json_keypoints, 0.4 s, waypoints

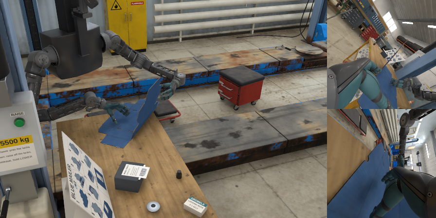R 384 28 853, 67 20 -71, -27 96 1, 91, tips 15 -7 125, 20 100 126, 4 100 125, -12 101 122. L 375 362 914, -43 -90 -7, -90 42 10, 96, tips 15 12 123, 21 -103 125, 4 -106 126, -13 -107 122. Base. Camera 1708 -960 1879, -60 62 -51, 71 70 1
{"right": {"points": [303.3, 4.4, 938.4, 399.0, -25.4, 852.1, 369.0, 81.8, 853.6], "thumb": [14.8, -6.6, 124.6], "index": [19.8, 99.7, 125.6], "middle": [3.8, 99.7, 125.2], "ring": [-12.4, 101.0, 121.6]}, "left": {"points": [426.1, 469.9, 922.3, 322.5, 386.1, 920.2, 427.0, 337.3, 908.0], "thumb": [15.1, 12.4, 123.0], "index": [20.7, -103.0, 125.1], "middle": [3.9, -105.9, 125.6], "ring": [-12.6, -106.6, 121.5]}, "base": [0.0, 0.0, 0.000]}

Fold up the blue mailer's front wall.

{"right": {"points": [365.7, 7.2, 961.0, 450.0, -29.0, 864.4, 415.3, 81.6, 862.2], "thumb": [14.8, -11.9, 122.6], "index": [20.6, 105.4, 124.4], "middle": [3.7, 106.2, 125.2], "ring": [-12.4, 107.3, 121.7]}, "left": {"points": [426.7, 469.7, 922.0, 322.9, 386.2, 920.2, 427.3, 337.1, 908.2], "thumb": [15.0, 12.0, 123.1], "index": [20.8, -105.9, 123.9], "middle": [4.5, -107.5, 125.2], "ring": [-12.5, -106.6, 121.5]}, "base": [-0.3, 0.2, 0.000]}
